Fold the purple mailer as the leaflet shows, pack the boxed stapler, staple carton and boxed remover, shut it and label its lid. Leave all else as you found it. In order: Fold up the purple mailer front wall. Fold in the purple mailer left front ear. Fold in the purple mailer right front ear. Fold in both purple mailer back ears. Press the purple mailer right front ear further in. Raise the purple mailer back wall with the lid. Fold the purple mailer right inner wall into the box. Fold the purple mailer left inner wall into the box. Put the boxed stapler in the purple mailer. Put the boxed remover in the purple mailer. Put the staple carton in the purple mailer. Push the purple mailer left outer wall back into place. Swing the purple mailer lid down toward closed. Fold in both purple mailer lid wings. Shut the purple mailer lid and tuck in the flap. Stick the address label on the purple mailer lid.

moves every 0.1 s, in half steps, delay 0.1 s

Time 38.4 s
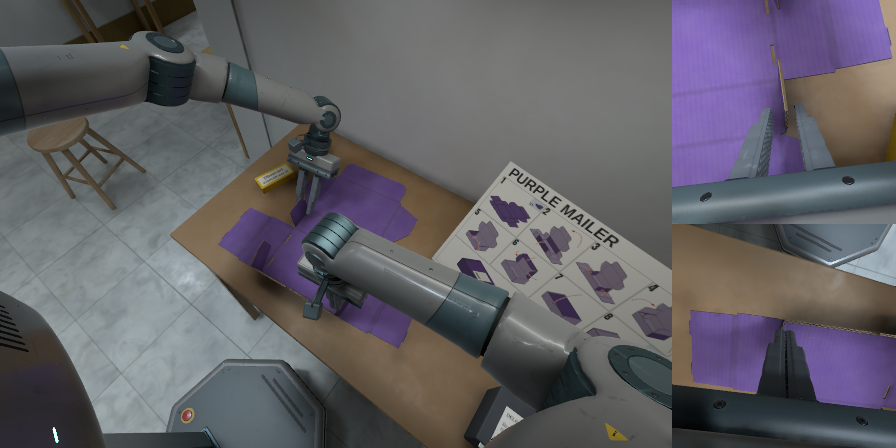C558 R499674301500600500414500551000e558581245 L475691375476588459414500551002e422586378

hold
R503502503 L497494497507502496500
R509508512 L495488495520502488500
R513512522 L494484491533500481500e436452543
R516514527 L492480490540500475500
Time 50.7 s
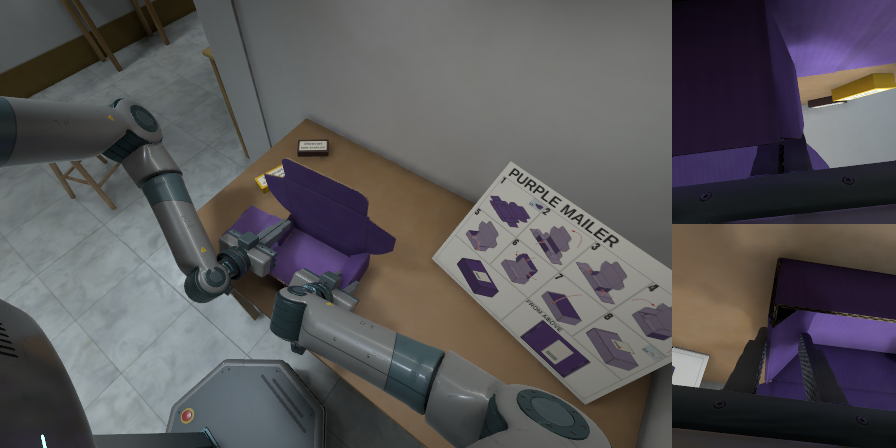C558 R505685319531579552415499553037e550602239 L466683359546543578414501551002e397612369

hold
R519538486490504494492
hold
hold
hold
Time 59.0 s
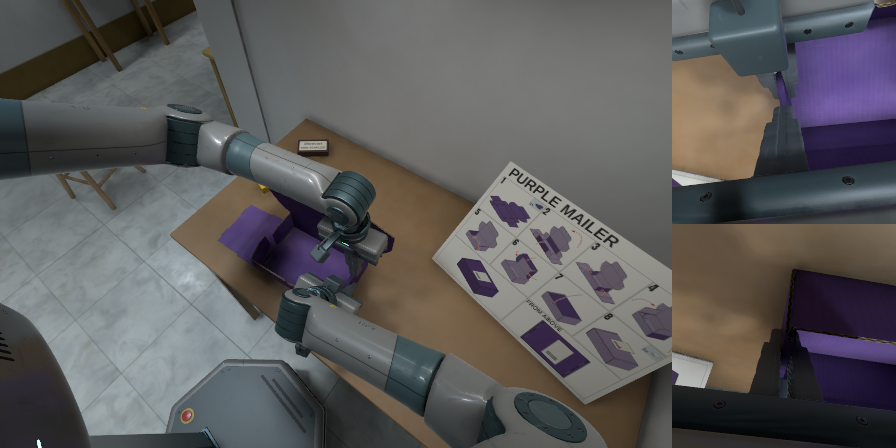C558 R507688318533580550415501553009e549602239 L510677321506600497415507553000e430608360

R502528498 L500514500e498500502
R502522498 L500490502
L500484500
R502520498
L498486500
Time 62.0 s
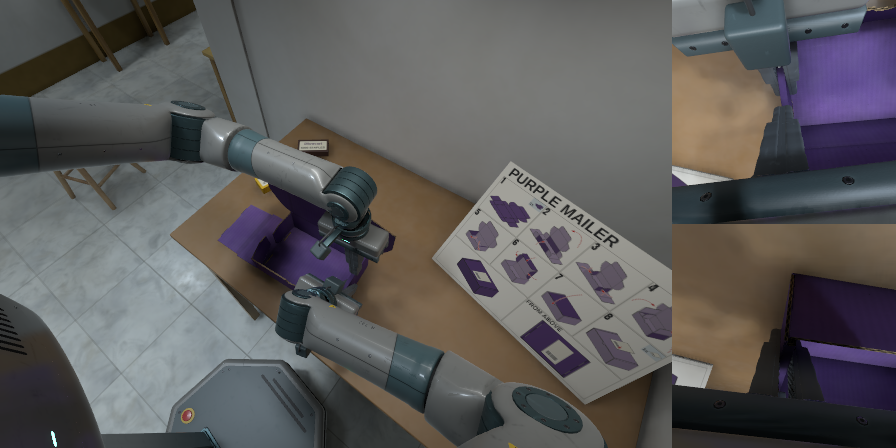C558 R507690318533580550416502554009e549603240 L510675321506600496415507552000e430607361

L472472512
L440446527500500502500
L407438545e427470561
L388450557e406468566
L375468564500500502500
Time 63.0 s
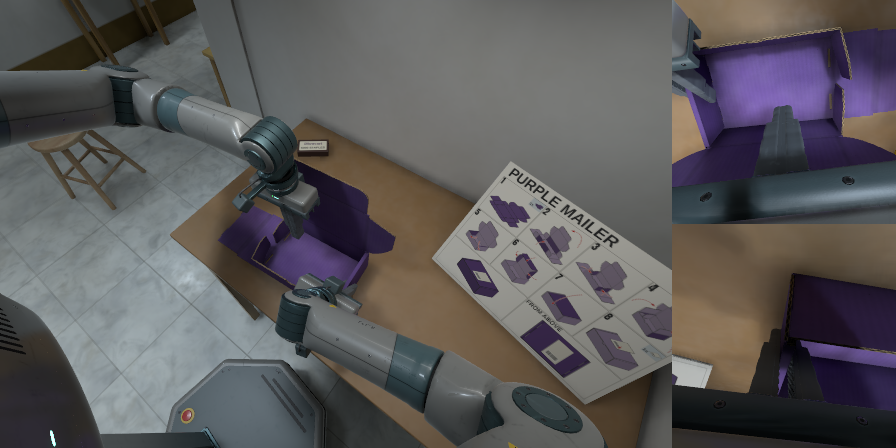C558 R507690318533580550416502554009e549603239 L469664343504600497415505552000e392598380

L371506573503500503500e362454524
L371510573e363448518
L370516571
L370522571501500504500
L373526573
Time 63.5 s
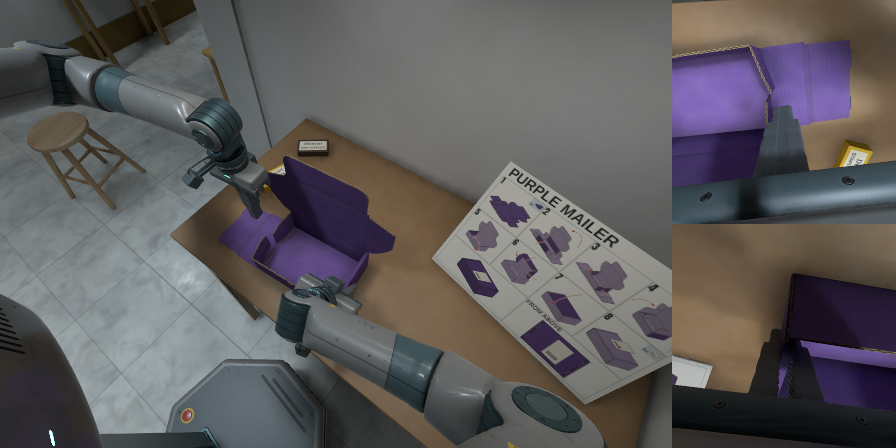C558 R507690318533580550416502554009e549603239 L446666357503600498415503552000e363588383

L376534572501500504500
L380544571
L383556566503500503500
L394574560
L411586550
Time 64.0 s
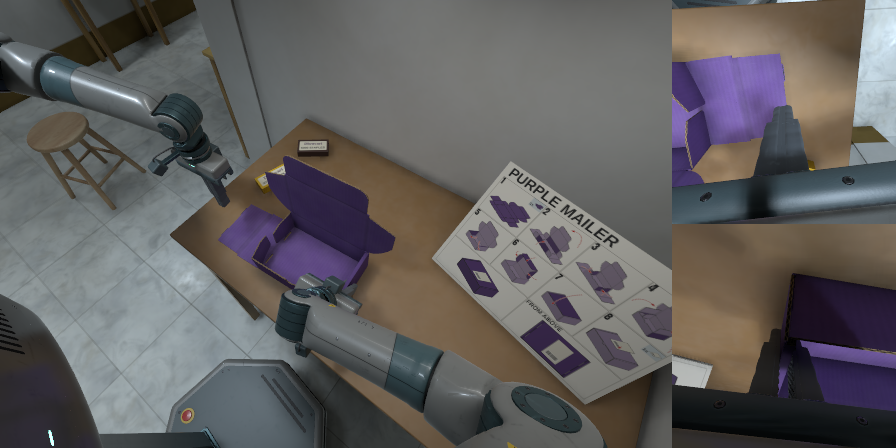C558 R507690318533580550416502554009e549603239 L422676371501600499415501552000e342579379

L440570534502500502500
hold
hold
L498502500
hold
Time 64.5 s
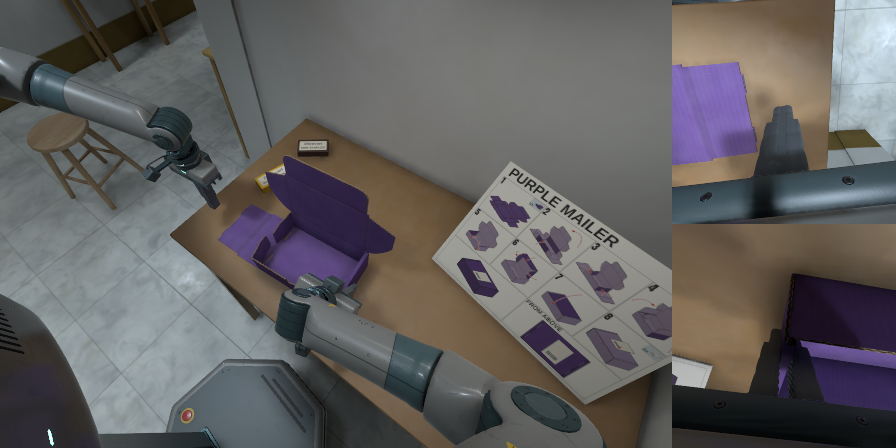C558 R507690318533580549416502554009e549603240 L414685376500600500415500552000e338579378

hold
hold
hold
L503498497
hold
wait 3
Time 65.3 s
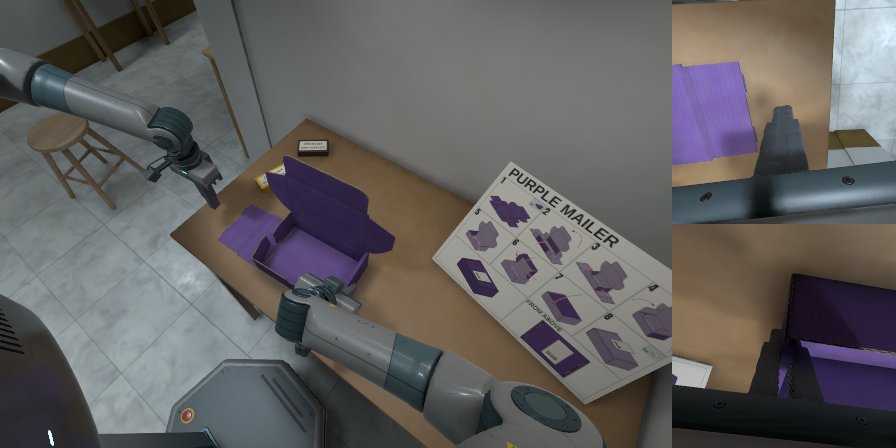C558 R507690318533580549416502554009e549603240 L414685376500600500415500552000e338579378

L503530503500502500540
L504560507500504500540
L504572507500504500540e526534498
L503560503500502500535
L509538494
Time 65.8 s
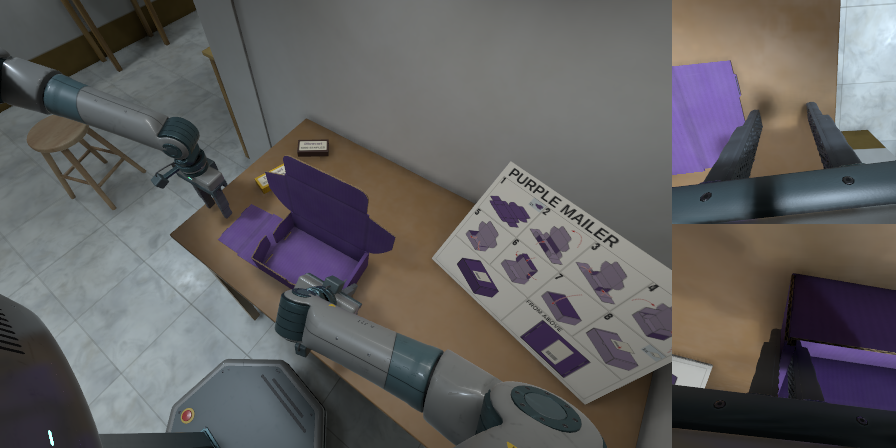C558 R507690318533580549416502554009e549603240 L415695377500600500416500554075e342584377

L516518488
L515504486
L515500486
L512484489
L514466489
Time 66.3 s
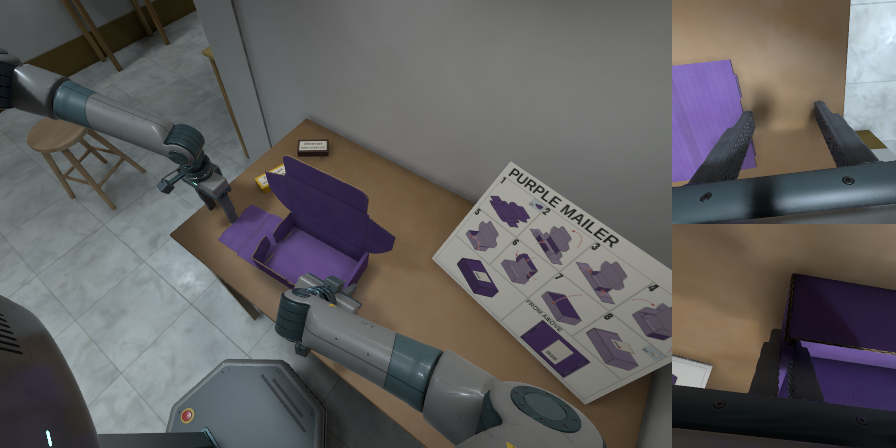C558 R507690318533580549416502554009e549603240 L416696376500600500416499554074e343586377

L521444483
L530432477
L545430470
L546438467
L507462492
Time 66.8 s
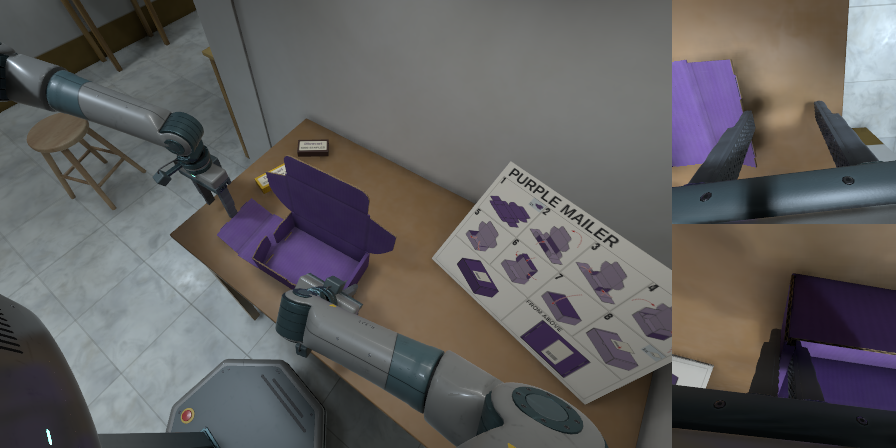C558 R507690317533580549416502554009e549603239 L420684374499600501416499553074e344582379

L462494521
L444546533
L456584524
L489582505
L516550488e531534499
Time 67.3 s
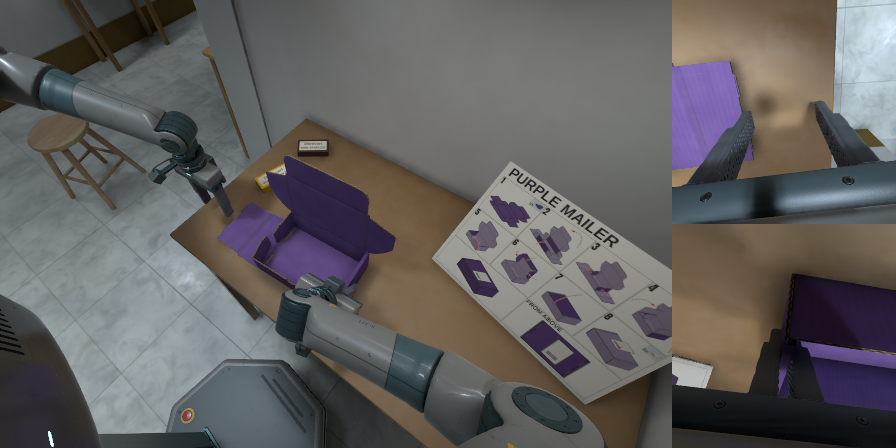C558 R507690317533580549416502554009e549603239 L415693377500600499416500554075e341583377

L529492481500500498500
L531442481499500494500
L538416475491500486500
L547414469484500475500
L548432467478500466500
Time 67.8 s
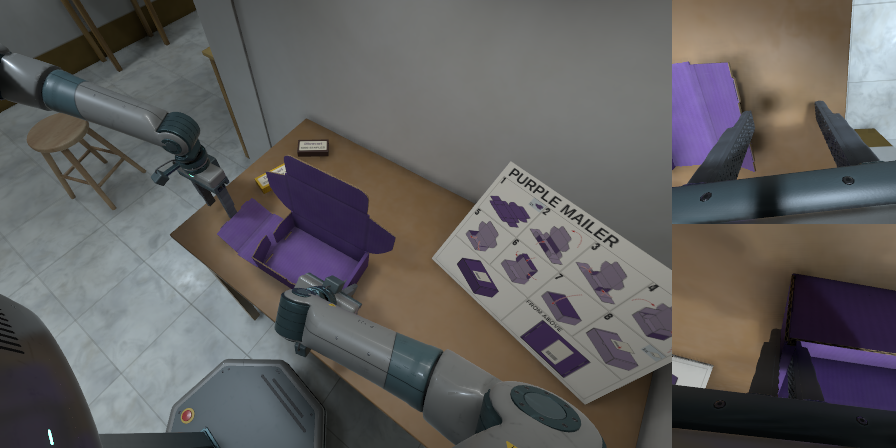C558 R507690318533580549416502554009e549603240 L420685373506600496416507554075e340580378

L548450467475500460500
L546466467475500458500
L545476470475498458500
L547484469472498457500
L547490469472500457500
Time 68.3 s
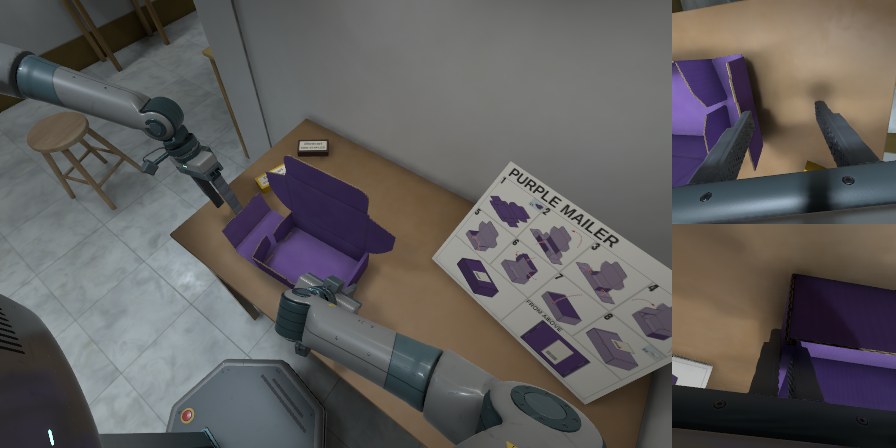C558 R507690318533580549416502554009e549603240 L431678367536590476424543548075e333575377

L552494466474500456500
L554496466474500456500
L557496463475498458500
L561496462475498460500
L567496459481498467500
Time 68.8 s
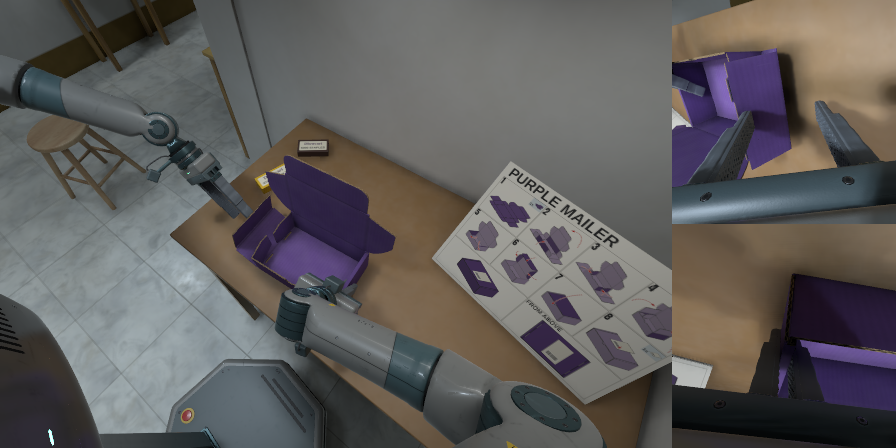C558 R507690318533580549416502554009e549603240 L440677360557573462438569539075e332580374

L572494456487500476500e527550492
L574492453490500484500e536544498
L576490453494500489500
L574486453496500493500
L570486454
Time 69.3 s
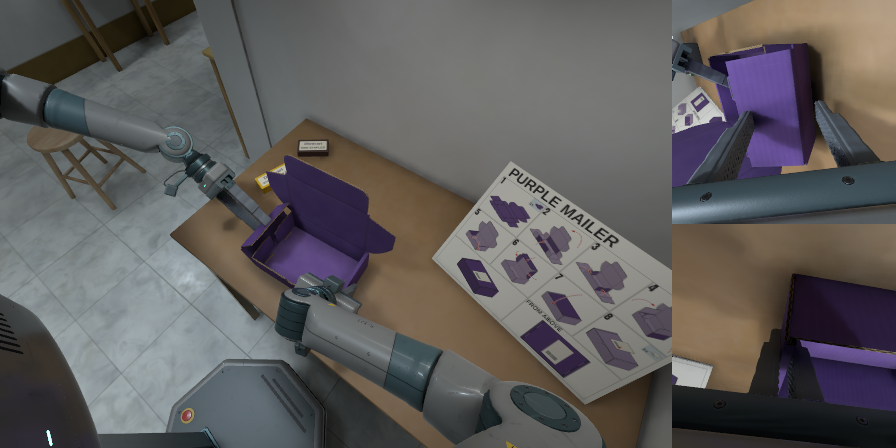C558 R507690318533581549416502554009e549603240 L455676351566562457448579533075e338589373

L557496461506500509500
L542510468512500520500
L526524480519500531500
L516530488522500534500
L507524496518500527500
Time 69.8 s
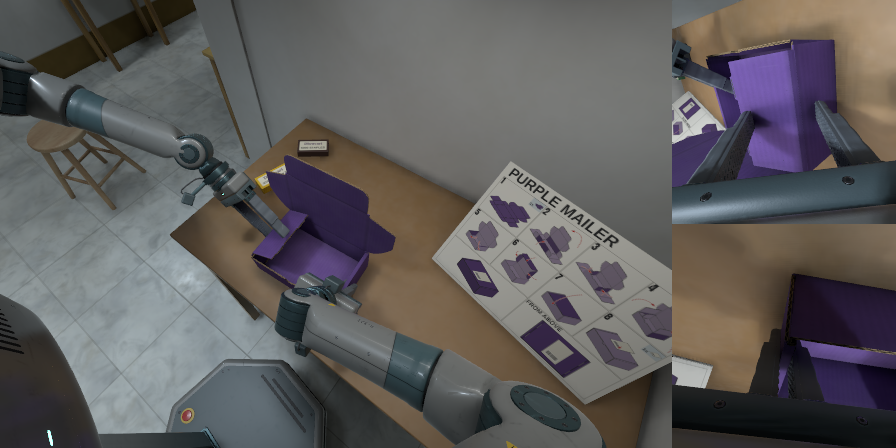C558 R507690318533580549416502554009e548603240 L463678346555575464437566540075e350589378

L504516499512498516500
hold
L502502500
hold
hold
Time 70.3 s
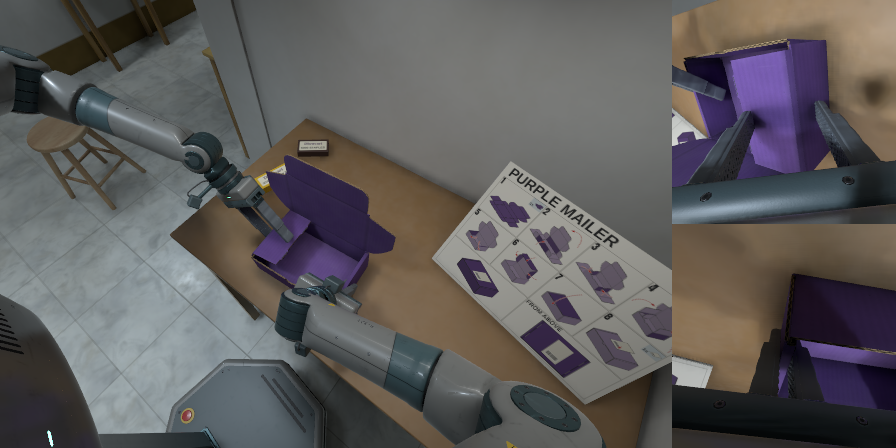C558 R507690318533580549416502554009e548603240 L464680346552578467434562542075e353590379

hold
L497512497515500511492
L493522497529500518500
L491528498538498524500
L496526499540496524492
L496524501542494524500e550540493
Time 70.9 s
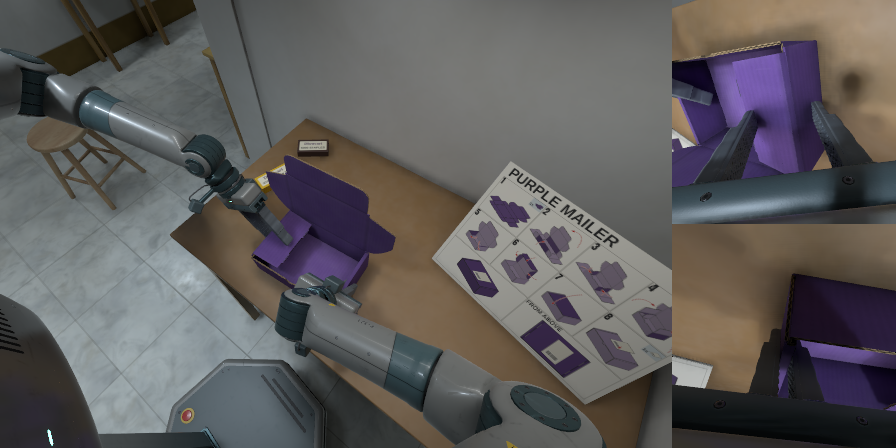C558 R507690318533580549416502554009e549603240 L463683346544587478428549550060e357594378

L497524505540494524492
L495524507540494522500
L495524505538492523492
L493522506535492521500
L495520503534492517492
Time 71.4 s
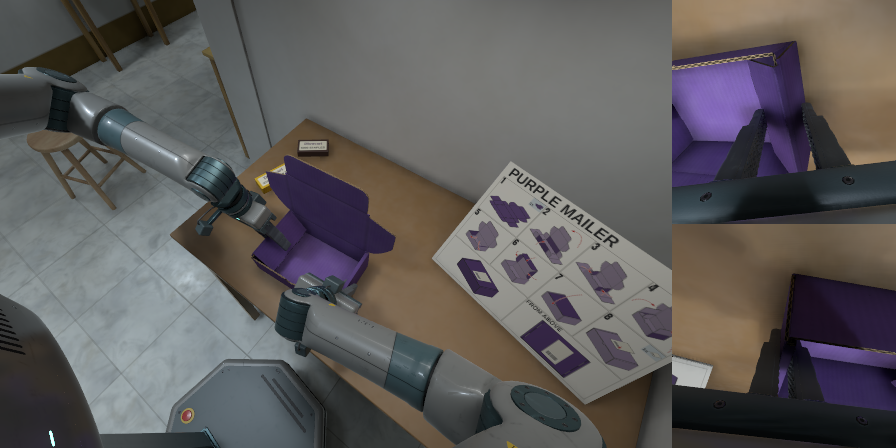C558 R507690318533580549416502554009e549603240 L462688347530595505420522556044e368603376

L493514504534492513500
L493510504530492508492
L489504505529494504500
L490502502527494500492
L488502503526496498500
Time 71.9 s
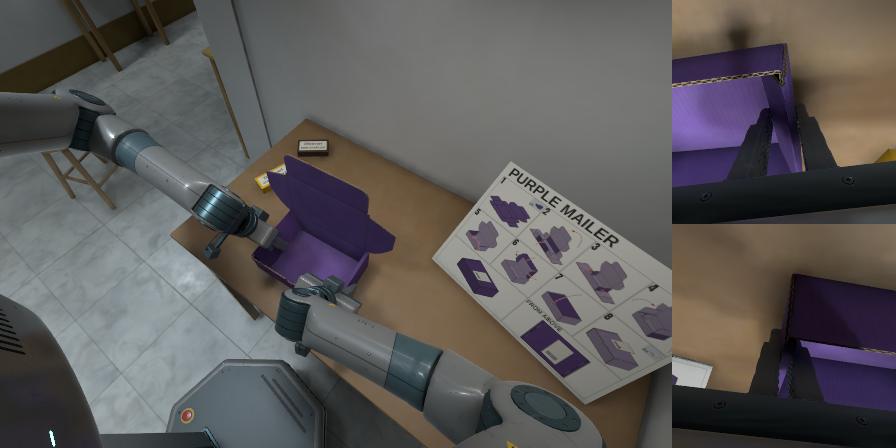C558 R507690318533581549416502554009e549603240 L460690348522593530416503554023e374610371

L490500500526496496492
L488500501520496498500
L494500499516496497492
L496500501519498494500e505516485
L498498498526498488495
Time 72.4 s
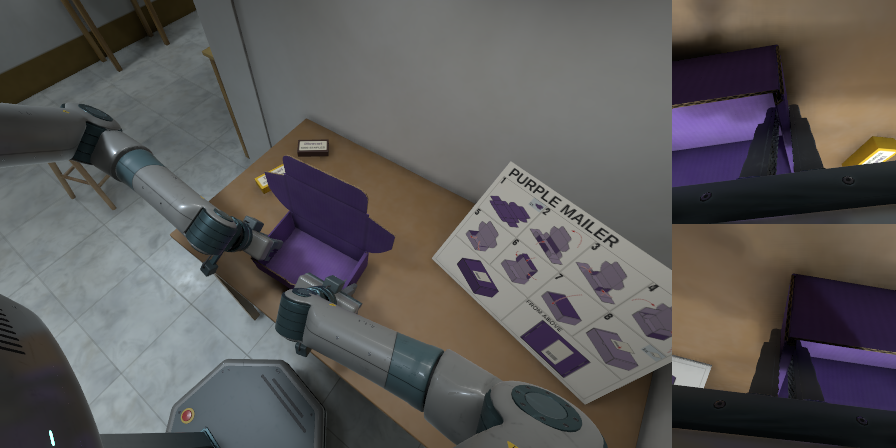C558 R507690318533581549415502553009e549603240 L459690348524588541415499553013e374614368

L499498496524498489500
L501500496517498494496
hold
hold
hold
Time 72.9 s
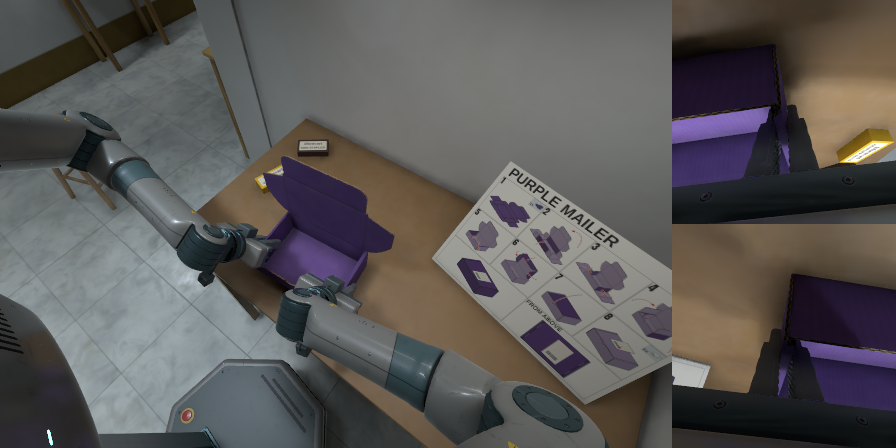C558 R507690318532581550415502553009e549602240 L458690349529582549415499552009e373616366

L503500495504498501497
L503500495504498501497
R505506495497504497519
hold
hold
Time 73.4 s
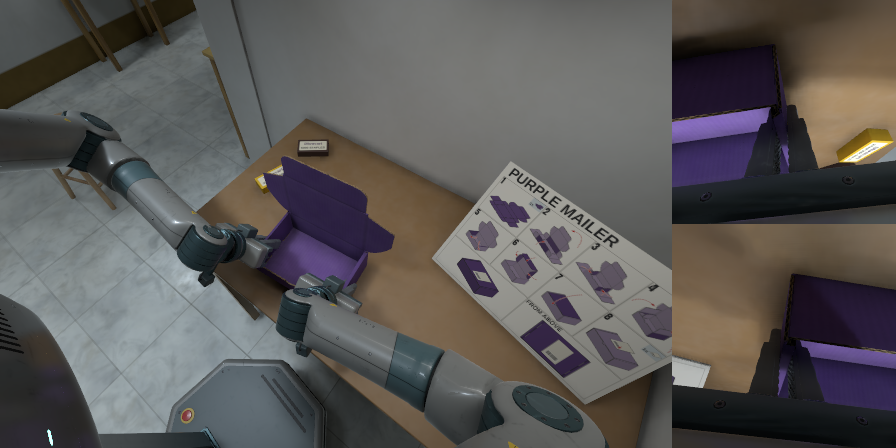C558 R507691317533581549415502553028e548603240 L458690348529582549415499552008e374616365

hold
R499492494
R488462482
R476426466e518478496
R469398453e524470497
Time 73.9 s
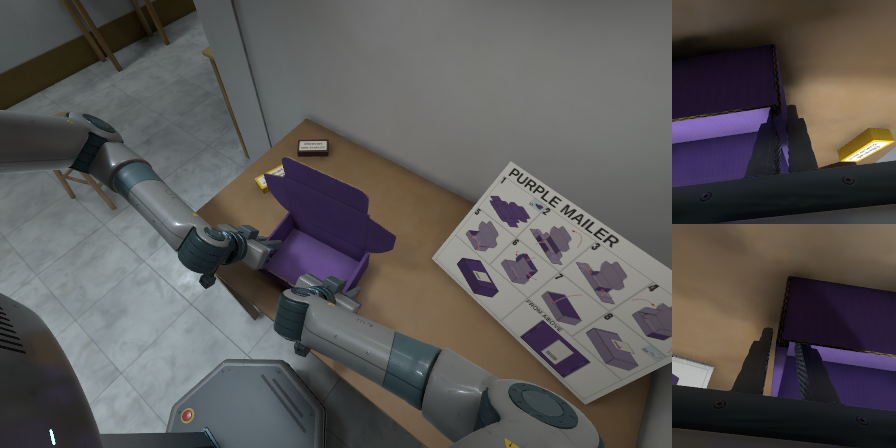C558 R506688316534581548416503554028e549602240 L459690348529582550415499552008e374617365

R463390453498500502500e522466506
R453398484492500508500e511462532
R444412524483500514500e496456564
R431434560476498522500e479452591
R421450581471498525500
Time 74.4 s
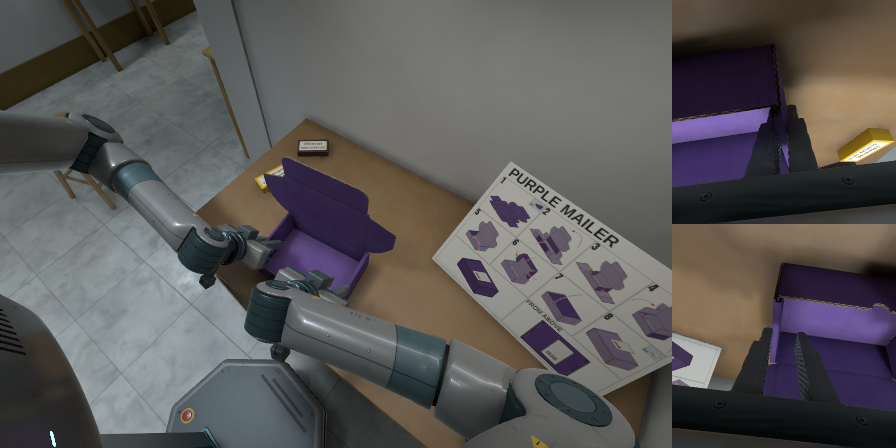C558 R498668313530585544416502554028e550594248 L459690348529582550415499552008e374617365

R415468588469498527500
R410478593467500528500
R408488594469500529500
R408496594469500529500e424488592 L498502500
R409508591469498529500e417494588 L498506500
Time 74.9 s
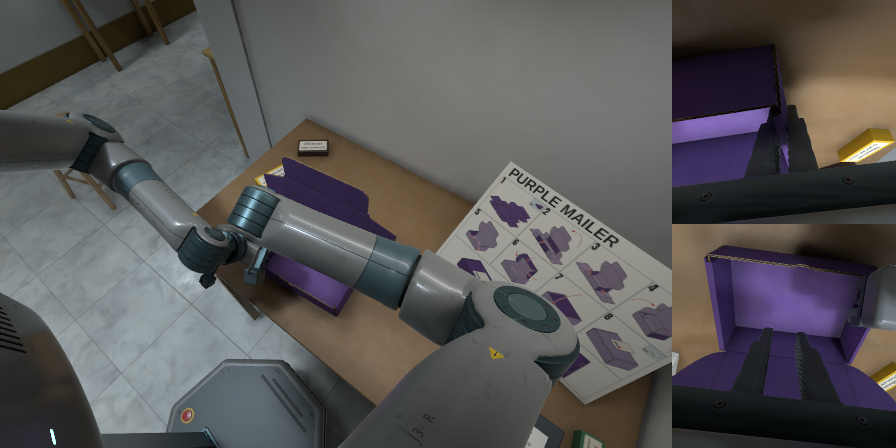C558 R481663332513596523416498554028e538590268 L459690348529582550415499552008e374617365

R409518591469498529500e406500584 L498510500
R413534589475498524500e396512576 L498516500
R421546581481500518500e395520564 L498520500
R446540555
R471524529
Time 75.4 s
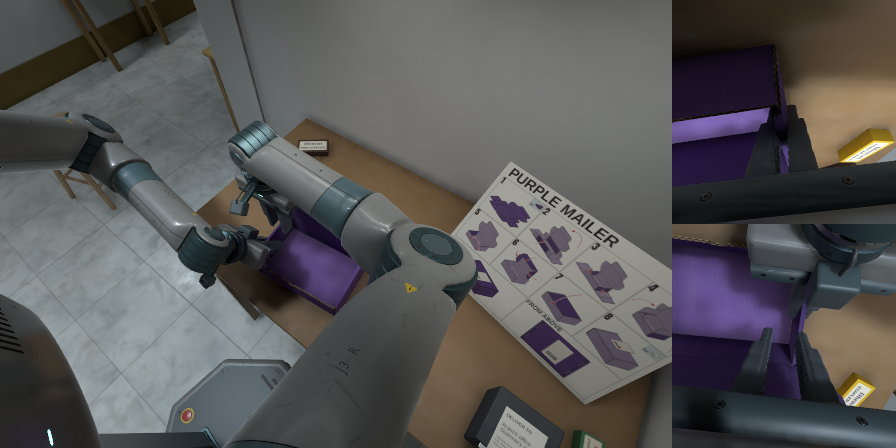C558 R463669350496600504416494554028e518591283 L459690348529582550415499552008e374617365

R492508510500500502500
hold
hold
hold
R502514500500500500472
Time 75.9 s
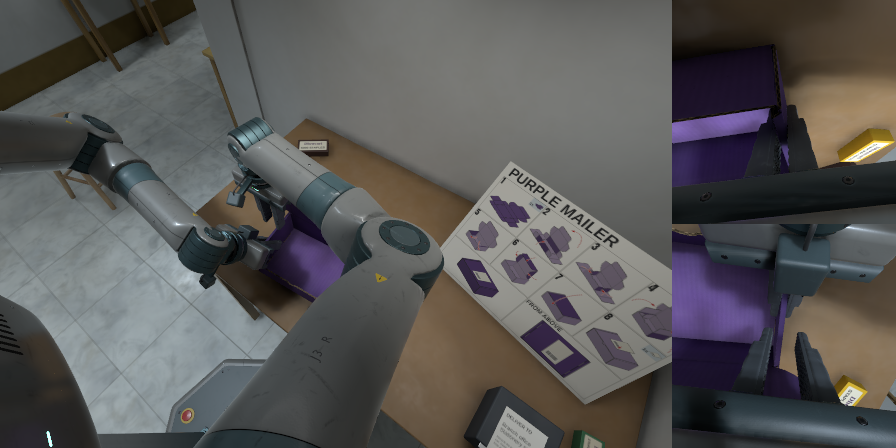C558 R461671352495600504416494554028e516592284 L459690348529582550415499552008e374617365

R502530500
R502542498
R502544498
R502546498
R502544498
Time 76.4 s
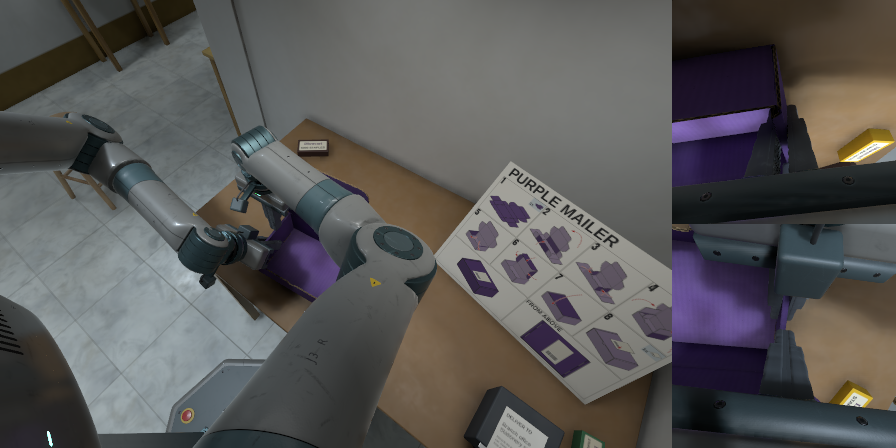C558 R461677352495600504416494554000e514595283 L459690348529582550415499552008e374617365

R503546497
R503546497
hold
L498518500502500502506
hold
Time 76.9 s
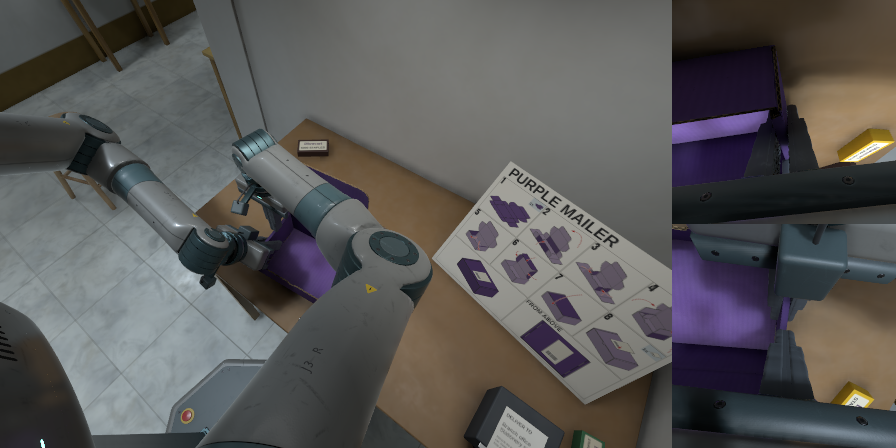C558 R461677352495600504416494554000e514596283 L459690348529581550414499552009e374617365

L498516500502500502506
hold
R502538500
R502512500
R502486500e512488499
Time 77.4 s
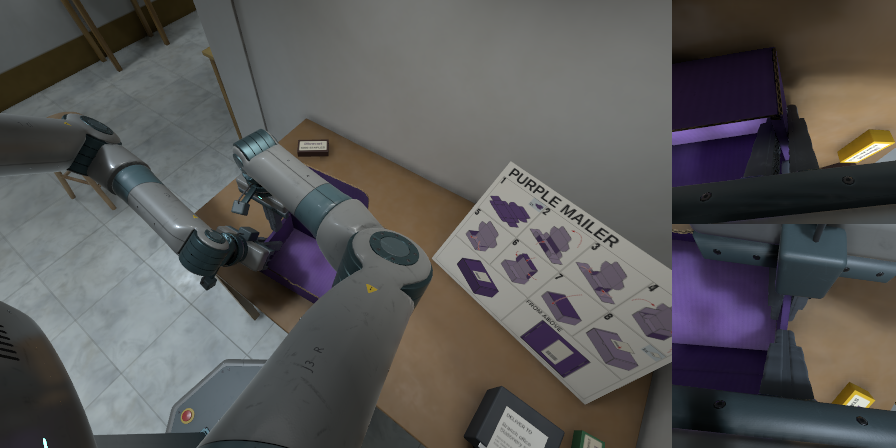C558 R461677352495600503416494554000e514596283 L459691348529581551414499552009e374617365

R502480500
hold
R499484496
hold
hold
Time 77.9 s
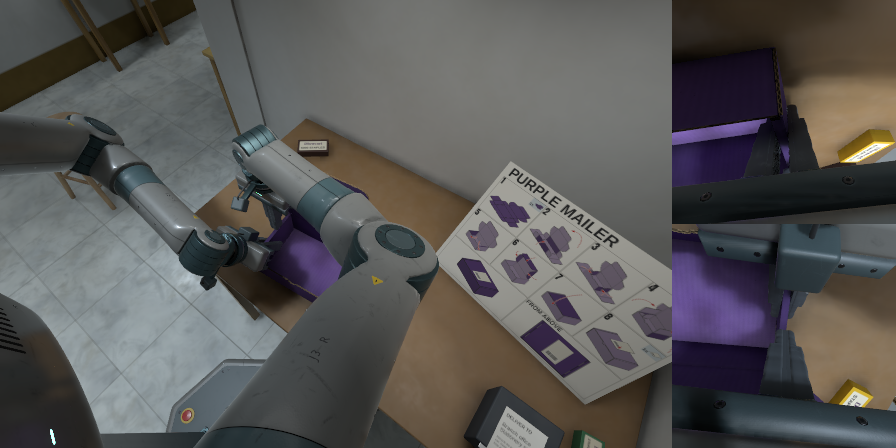C558 R461675352495600503416494554000e516594284 L459691348530581551414499552009e374618365

hold
R500500498
hold
R501502496
hold
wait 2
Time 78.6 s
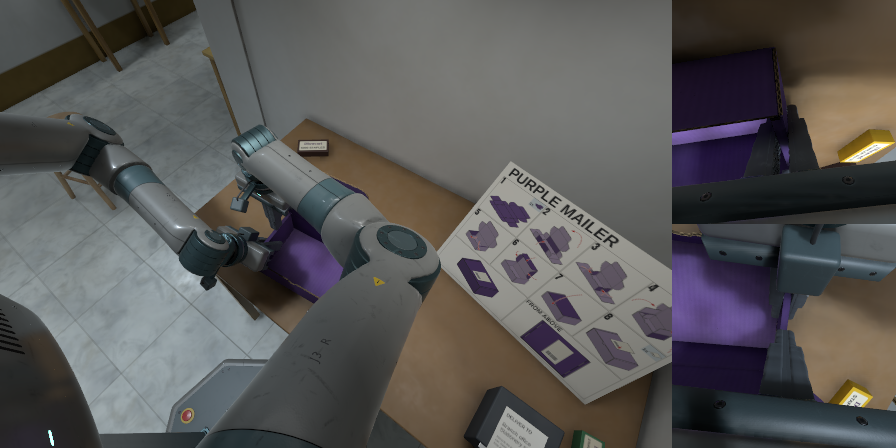C558 R461675352495600503416494554000e516594283 L459691348530581551414499552009e374617365

hold
R499478496 L496512501503500503540
R504458489 L495508497503500503540
R532446467 L491480486502500502536
R563448439499502496500 L485440468e501492506
R591458419497502495500 L478416454500500500500e502490508
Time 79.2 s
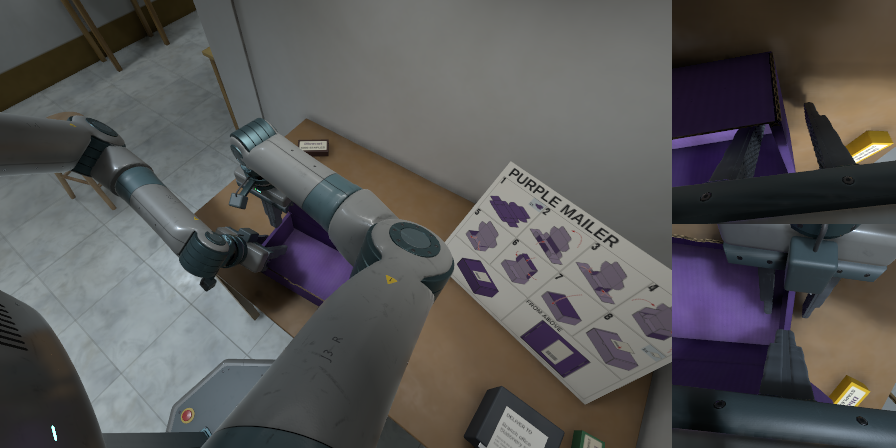C558 R467667347496600503416495554000e523591281 L457687346529581551415498552049e374618364

R603466408496504493500 L475408450e506494507
R609474407494504491500 L475406450e509498502
R609478407494504489500 L473410461500500502500e509496504
R609480407492504490500 L468426503495504505500e482464529
R608482405492504490500 L462448551490510510500e449424556
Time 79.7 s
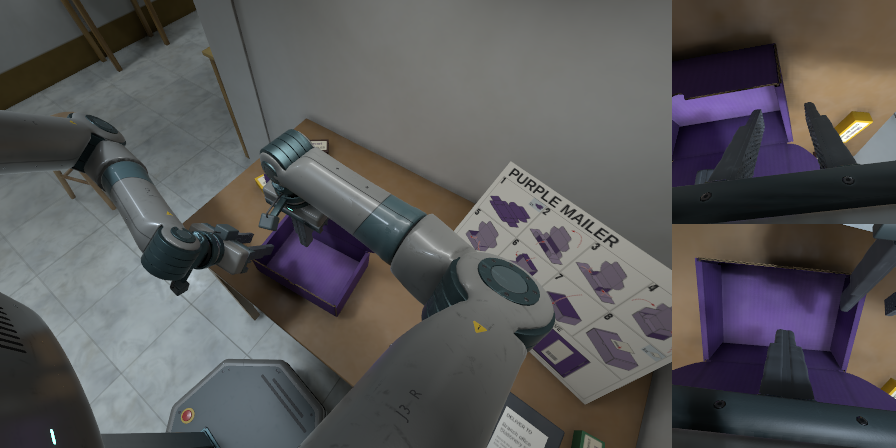C558 R487663330501600501417501556000e541587266 L452671339528582550415497553050e375616366

R608482405492504490500 L463470592483516516500e422388576
R608482403491504488500 L467486612478520521500e417370577
R608482403493506487500 L475492620474522522500e425364568
R608480403494506489500 L482494625474522522500
R605482401494506489500e561464411 L490494625472522522500
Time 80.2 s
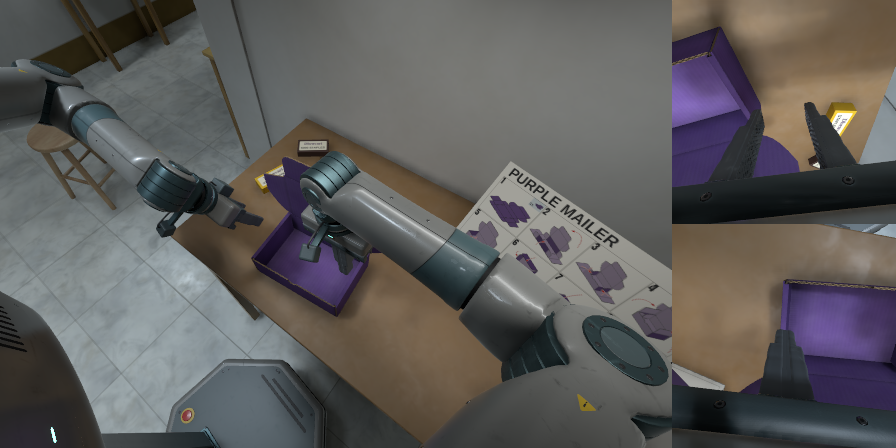C558 R511659309510599495420511559000e556581249 L446668363521592532425494566050e359592380

R605482399492504490500 L497494626472522522500
R605480399492504490500 L502492624472522522500
R603480400492504490500 L507490625474520522500
R603478400494504489500 L515490624474522520500
R603478398494504489500e536462400 L520490622474522520500
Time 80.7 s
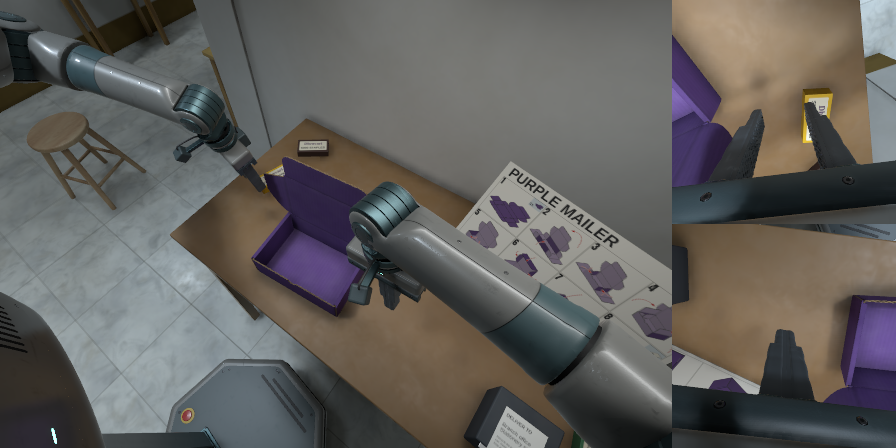C558 R530655292516598491423518561000e567574229 L446667387510599514435496576050e358577386

R600478396494506489500e531460399 L530496618476520520500
R598476395493506487500e527460398 L536502609479518517500
R596474393493506487500e522460395 L528504574
R593472392494504489500 L517502539
R590470388494504491500
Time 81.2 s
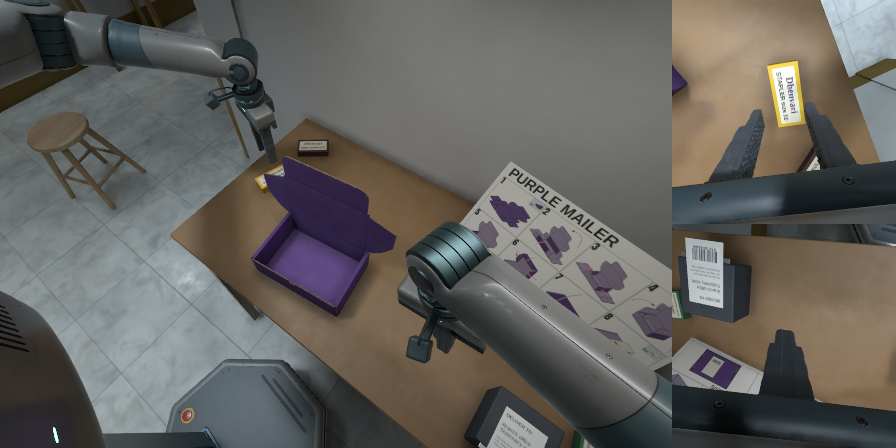C558 R552650269524596486427528562000e573566207 L452667407500600499444501583050e371576389

R581468392494502493500
R559476422
R531486456
hold
hold
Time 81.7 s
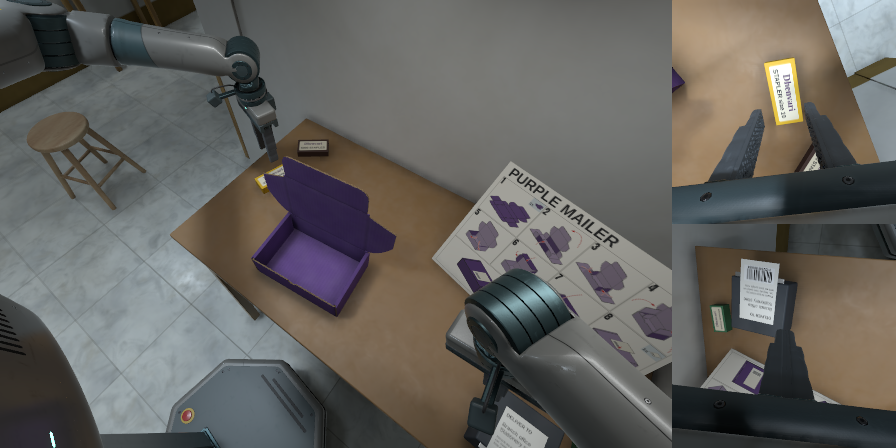C558 R562646257526595484428530562000e573561191 L452667407500600500444500583050e372576389

hold
hold
L497496497
hold
R497498497 L497496497
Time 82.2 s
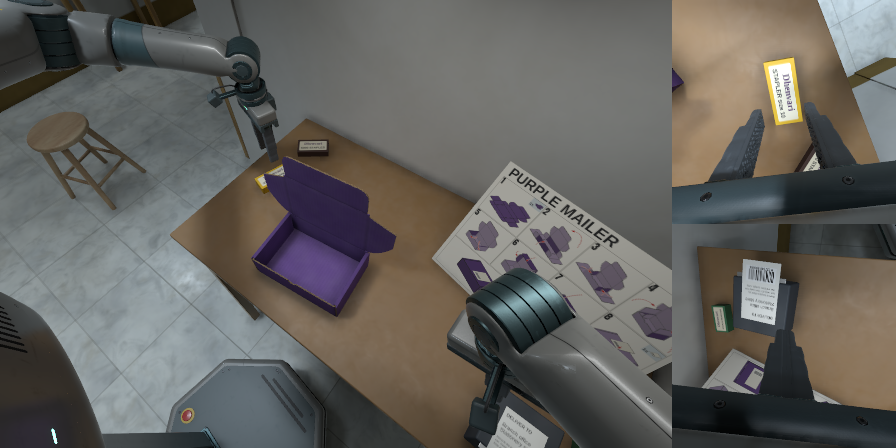C558 R562646256526595483428531562000e573561191 L452667407500600500444500583050e372576389

hold
hold
L498498498
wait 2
R518512508493478504540 L498518498500500502530
R539526520483456506540 L498540498
R558536524475438509540e503496544 L498558498500498500500
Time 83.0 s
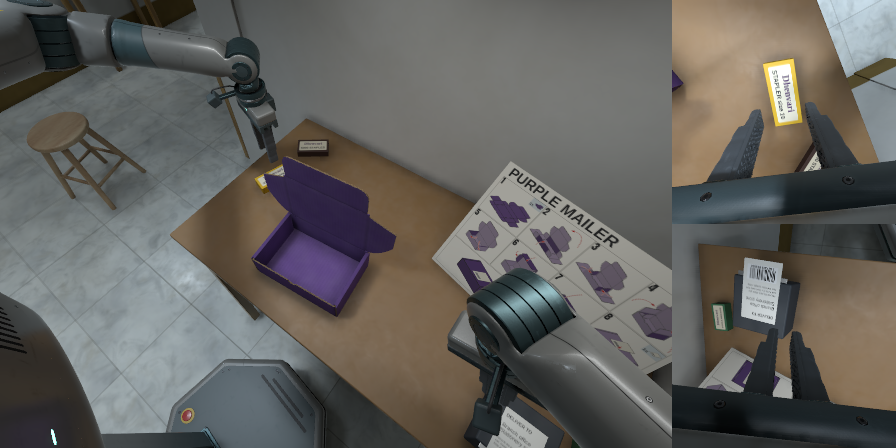C558 R565649258527595482420532550054e573561192 L452671407500600500444500583080e372577389

R567540524473432510540e504494546 L498564500
R569540516472428510540 L498566498500496500500
R571540507472428510517 L498566498
R571536497472428510500 L497564497
R573534486473428510500 L498564498
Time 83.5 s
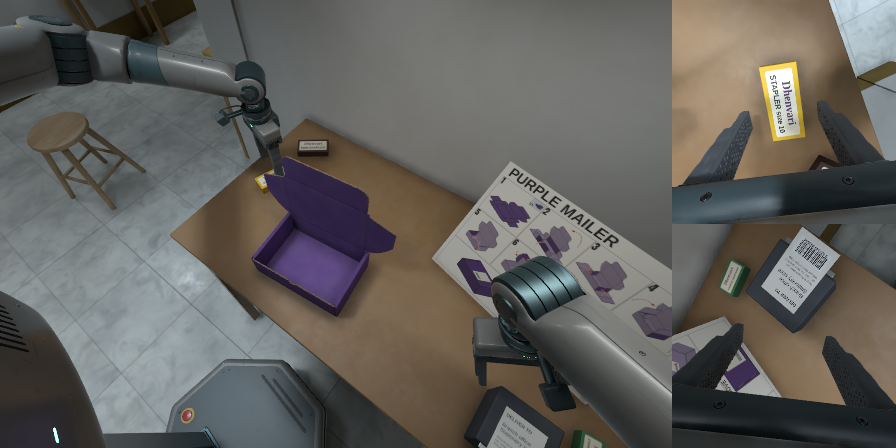C558 R580657261529593476405530498098e574560199 L451685407499600500443500582080e375583387

R571534476473428510500 L500564498
R569532469473428510500e500494502 L499562496
R567532461473428510500 L498544498
R564530453473428508500
R560530448471428508500
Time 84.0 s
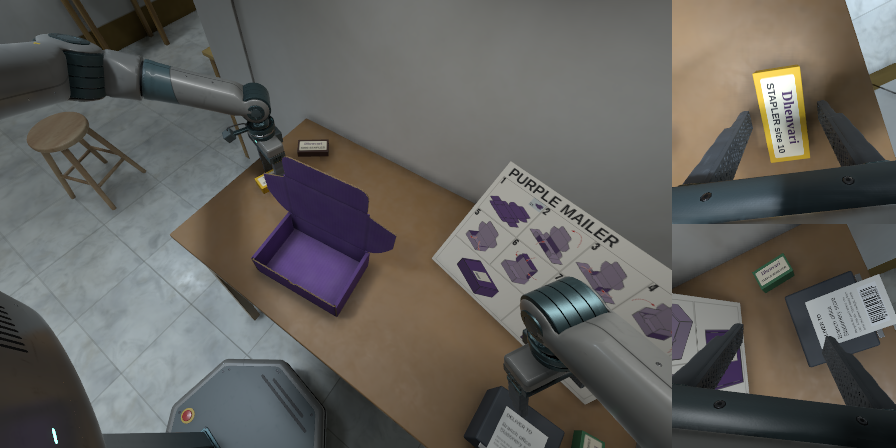C558 R592664255534591475414519452098e574559198 L451694407499600500443500582080e378589384

R556532445472428510500
R553536443472428510500
R553542443473432510500e500498480
R556562439481452506500 Le507498503
R560582436
